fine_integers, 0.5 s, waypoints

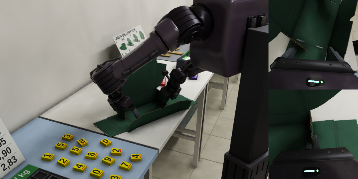R 467 -99 18, 47 -2 -88, -3 -100 0, 3. L 444 162 43, -1 -49 -87, -97 -20 13, 110. Base. Camera -627 982 783, 71 -57 -41, -62 -78 0
46694,-9948,1792,30417,-488,7528,287,44416,16225,4289,21203,-16676,4270,10964,0,0,0

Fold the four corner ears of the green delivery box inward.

46988,-10052,126,30500,-460,7371,539,44795,20008,4160,21117,-16690,4246,10963,-3,-7,-2
